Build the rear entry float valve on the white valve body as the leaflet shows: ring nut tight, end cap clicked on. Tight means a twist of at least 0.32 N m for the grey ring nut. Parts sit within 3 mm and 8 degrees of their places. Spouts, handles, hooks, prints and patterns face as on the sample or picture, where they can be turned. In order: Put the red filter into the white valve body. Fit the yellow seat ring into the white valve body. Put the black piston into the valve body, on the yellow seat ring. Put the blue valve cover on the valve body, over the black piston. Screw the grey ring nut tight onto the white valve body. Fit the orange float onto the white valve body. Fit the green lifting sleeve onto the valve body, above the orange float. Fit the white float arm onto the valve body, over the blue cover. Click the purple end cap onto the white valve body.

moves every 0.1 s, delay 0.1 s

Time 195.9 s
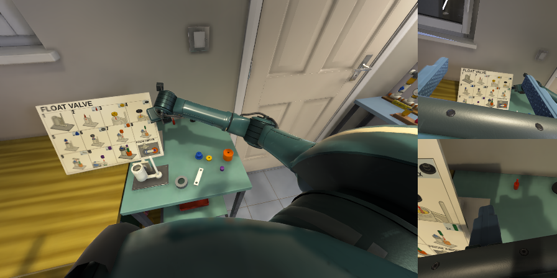C545 R452599383462571560585500553000e544575331 L395492243487507599599500513110e383560182 E470545

R518513532500501500500
R510517537
R502518536
R497517532
R495515527
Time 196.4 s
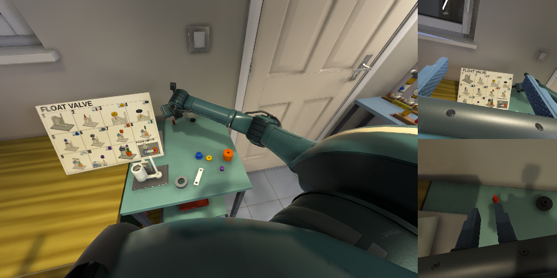C545 R459608401463571560585500553022e546574332 L395492243487507599599500513110e383560182 E470545

R494513521
R495511514
R496509508
R498504504
hold
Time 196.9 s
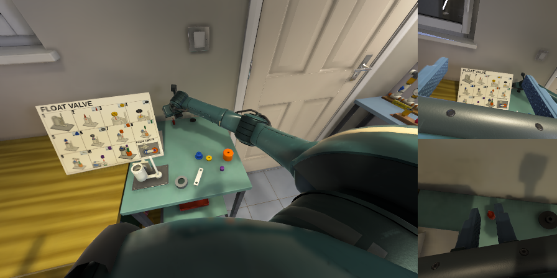C545 R456614410463571560585500553022e537572331 L395492243487507599599500513110e383560182 E470545

hold
R497506504501501500500
R495513508
R495514507
R498512504
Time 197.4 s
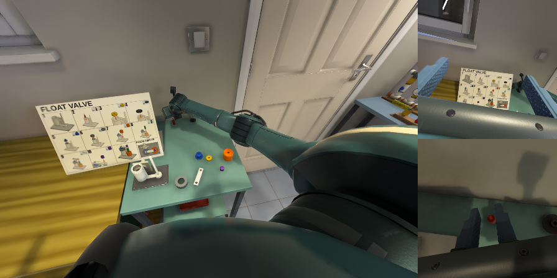C545 R455617412463570561585500552022e533572331 L395492243487507599599500513110e383560182 E470545

R499509501
R500506500
R499503500
hold
R500500500
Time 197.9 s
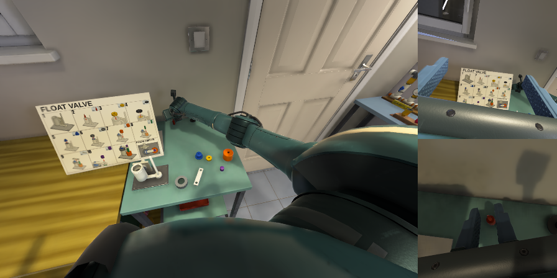C545 R454621413463570561585500552022e530572330 L395492243487507599599500513110e383560182 E470545

R501500500500500500478
hold
hold
hold
hold
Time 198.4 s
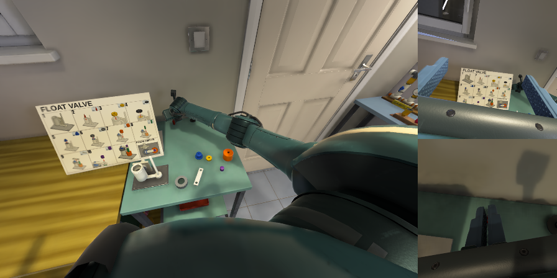C545 R454621413463570561585500552004e530572330 L395492243487507599599500513110e383560182 E470545

hold
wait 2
R502494494
R504487485
R508482474
R510480465
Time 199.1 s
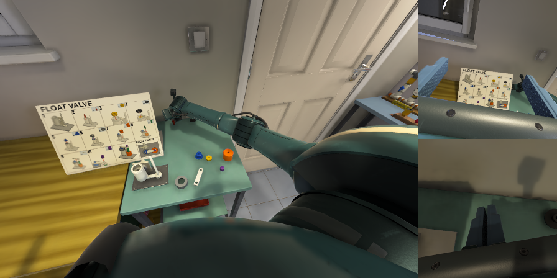C545 R455617408463570561585500552003e535574330 L395492243487507599599500513110e383560182 E470545

R511479459
R510479456
R509480455
R507481454
R505482453
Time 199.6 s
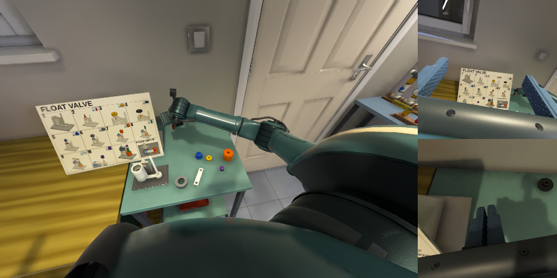C545 R461606384463570561585500552003e552578330 L395492243487507599599500513110e383560182 E470545

R502483453
R498484452
R495485452
R490488452e484497502
R484490453e480486509
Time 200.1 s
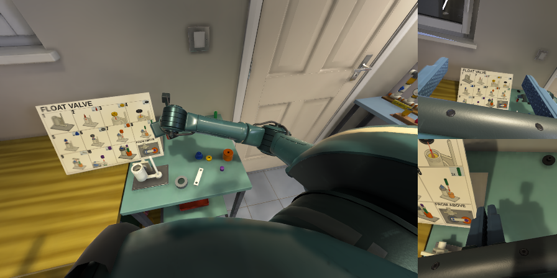C545 R460596355463570561585500552003e552580329 L395492243487507599599500513110e383560182 E470545

R479492454e471479511
R476495456e465477509
R474497460499500500500e462476506
R473500465e461474503
R475502472e465476500
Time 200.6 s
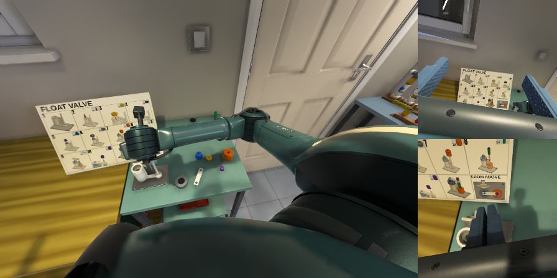C545 R449594334463570561585500552003e538570333 L395492243487507599599500514110e383560182 E470545

R479503479e471479498
R484505485e480486498
R490505491e488493498
R495503496e494496499
R499501499e499499500
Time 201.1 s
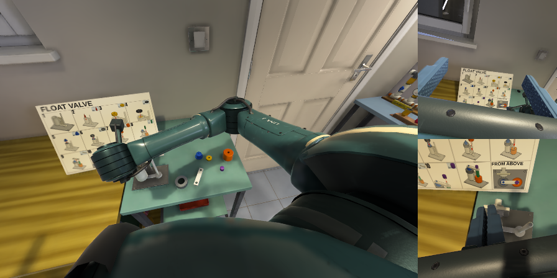C545 R440596325463571560585500552003e524560332 L395492243487507599599500513110e383560182 E470545

hold
hold
hold
R500502499501500500500
R500504499e497495500
R500505499e498491502
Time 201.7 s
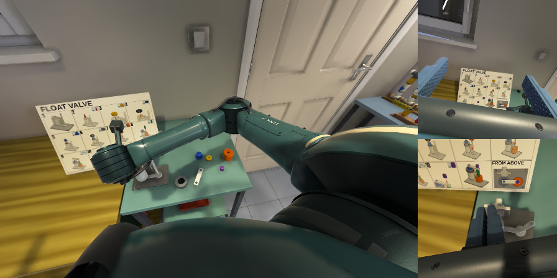C545 R440597324463570561585500552003e523560332 L395492243487507599599500513110e383560182 E470545

R500505500e500493502
R500505500e499494501
R500505500e499494501
R500505500e499495501
R500505500e499495501
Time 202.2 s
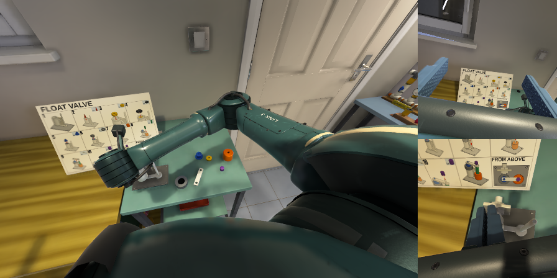C545 R440600324463570561585500552003e522556333 L395492243487507599599500513110e383561182 E470545

R500505500e500497501
R501505500
R500505500
R500506500
R500506500
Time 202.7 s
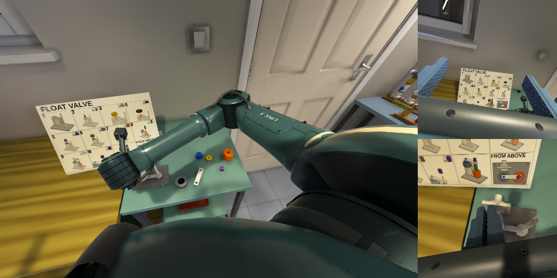C545 R440602324463570561585500552003e522556333 L395492243487507599599500513110e383560182 E470545

R500506500
R500506500
R500507500
R499507500
R499507500
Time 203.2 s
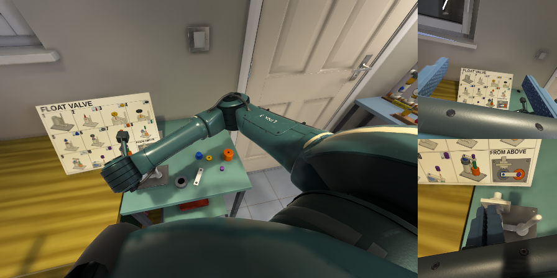C545 R440605324463570561585500552003e522557333 L395492243487507599599500513110e382560182 E470545

R500507500
R500507500
R500507500
R499507500
R499507500
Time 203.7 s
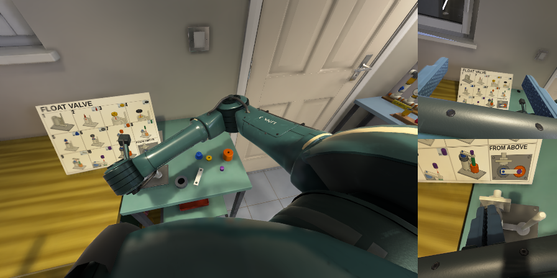C545 R440608324463570561585500552003e522558332 L395492243487507599599500513110e382560182 E470545

R500508500
R500510500
R500513500
R499501501
hold
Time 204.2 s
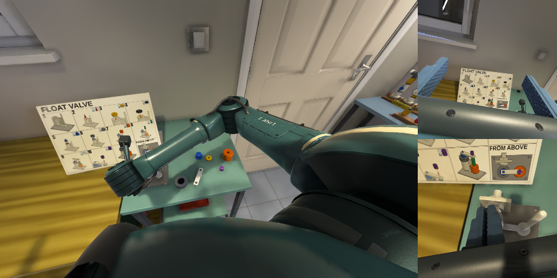C545 R439608324462569562586500552003e522559332 L395492243487507599599500513110e382561182 E470545

R500501500
R500501500
hold
R500501500500500500500
R500501500500500500510
R500501500500500499506
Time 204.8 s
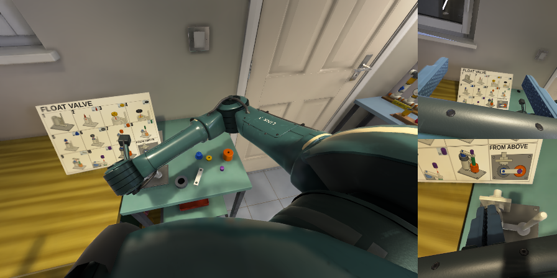C545 R440608324463570561585500552003e522559332 L395492243487507599599500513110e383560182 E470545

hold
hold
hold
R499499500
hold
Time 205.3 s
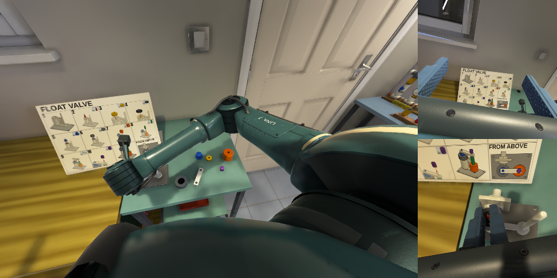C545 R440608324464570561585499552009e522559332 L395492243487507599599500513110e382560182 E470545

R499498500
R500496501
R501493501
R502492497499499500500
R507490489499496500500
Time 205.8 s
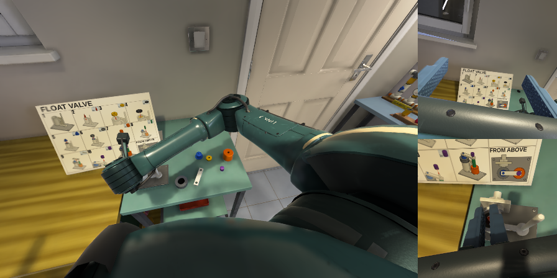C545 R440606324463570561585499552009e522558332 L395492243487507599599500513110e383560182 E470545

R514489483499494499500
R522489482499491499500
R529492487499488498536
R535497496499487498500
R539502506499487498500e553489513
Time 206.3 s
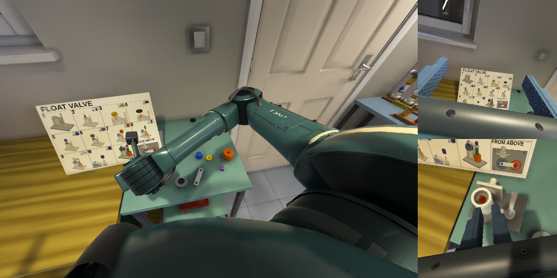C545 R451600316455572553575499566018e530555336 L395492243487507599599500513110e383560182 E470545

R540506513498487498500e561488509
R539508518498487497500e565490503
R539510521499488498500e566491496
R538512523499489498500e565489491
R537513525499489498500e561489485
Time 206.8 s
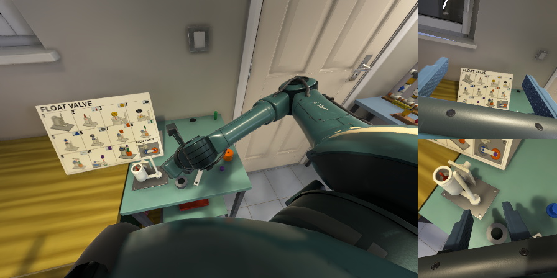C545 R473604325447575539557498582045e564549339 L395492243487507599599500513110e383560182 E470545

R536513526498489498500e556488481
R536513526498489498500e549486479
R535514526499489498500
R533515526499488498500
R532515525498487498500
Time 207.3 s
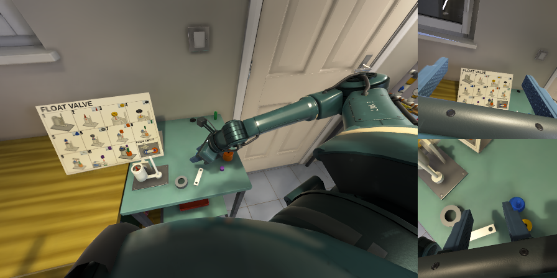C545 R493612340443578525538498592045e593543329 L395492243487507599599500513110e383561182 E470545

R528514523499487498500
R522512519499487498500
R515510513499488498500
R509507507499490499500
R504505502499493499500
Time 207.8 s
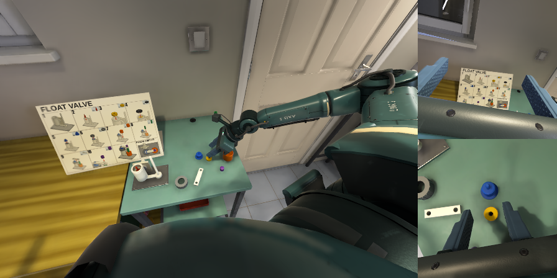C545 R506619350441580510516500599045e601539323 L395492243487507599599500513110e383561182 E470545

R501503500500495499500
R500501499
hold
hold
R495509500
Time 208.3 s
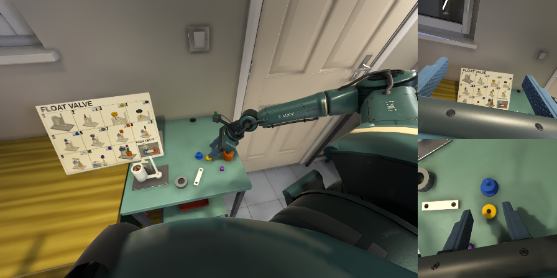C545 R506620350441581506510500599045e601540324 L395492243487507599599500513110e383560182 E470545

R491519500
R492522499
R495519499
R498514500
R500510500
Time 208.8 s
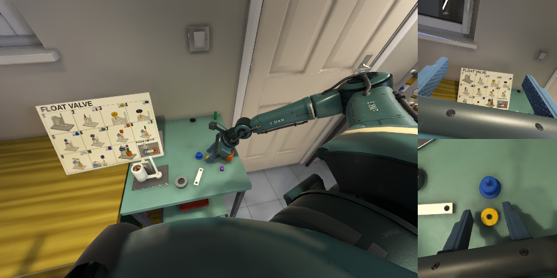C545 R503629350441581506510500599045e595542328 L395492243487507599599500513110e383560182 E470545

R500505500
hold
hold
R500499500500500500476
hold
hold
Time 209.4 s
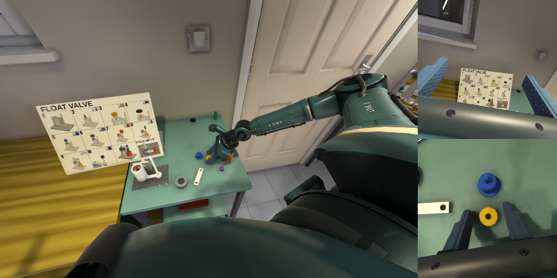C545 R503631350441581506510500599042e594543328 L395492243487507599599500513110e383560182 E470545

hold
hold
hold
R500500500500500500494
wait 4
R497490498
R492478495
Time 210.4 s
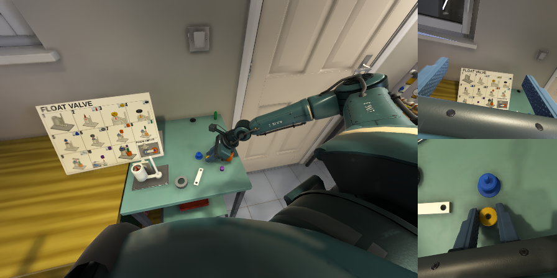C545 R503630350441581506510500599026e594543328 L395492243487507599599500513110e383560182 E470545

R483469491
R474464488
R467463486
R464464484
R462466484
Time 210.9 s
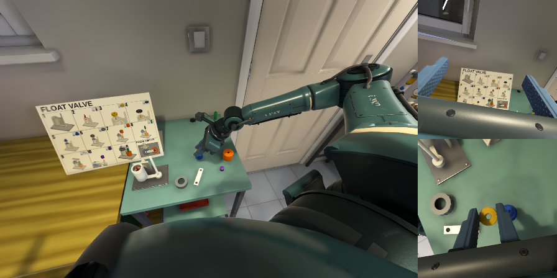C545 R490612344441581506510500599026e592539330 L395492243487507599599500513110e383561182 E470545

R461468483e470486514
R460470483e464483514
R458472483
R456476483
R455480482
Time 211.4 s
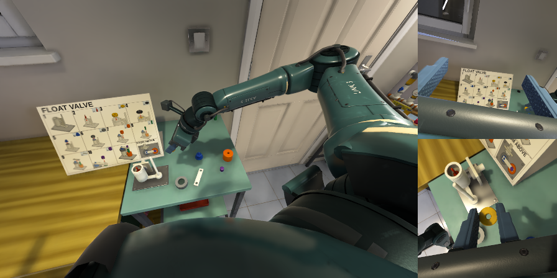C545 R467596334442581506510500599026e574532337 L395493243487507599599500513110e383561183 E470545

R454485482e453491506
R455493482e452494503
R460505484e455500500
R468517487
R480525492
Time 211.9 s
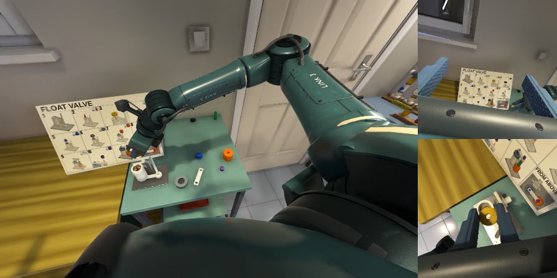C545 R442593324442581506510500599026e544529340 L395492243487508599599500513110e383560182 E470545

R489528496
R495524498
R498517499
R500509500
hold
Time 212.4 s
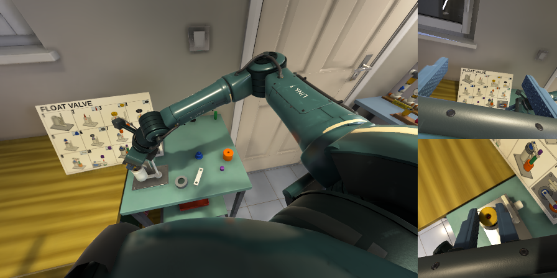C545 R439604323441581506510500599026e540536340 L395491243487507599599500513110e383560182 E470545

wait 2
R500500500
R501502500
R501503500
R501504500500500499500
R500505500
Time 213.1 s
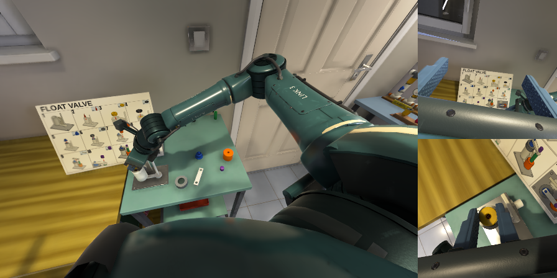C545 R439605323441581506510500599026e540537340 L395492243487507599599500513110e383560182 E470545

R500505500
R500504500
R500504500
R500504500
hold
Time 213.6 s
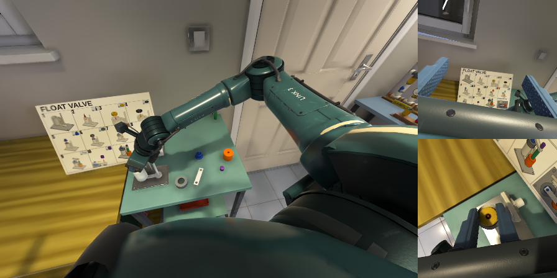C545 R439607323442581506510500599026e539538340 L395492243487507599599500513110e382560182 E470545

hold
hold
R500501500500500500511
hold
hold
hold
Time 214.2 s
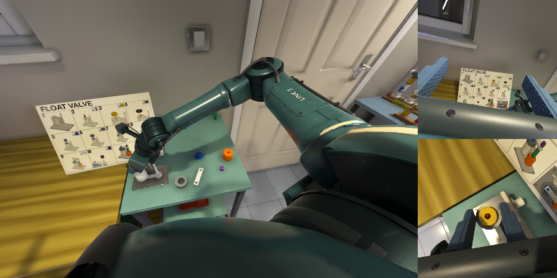C545 R439608323442581506510500599037e539539340 L395492243487507599599500513110e382560182 E470545

R500499500
R499497500
R499495500
R499495500
R499496500
hold
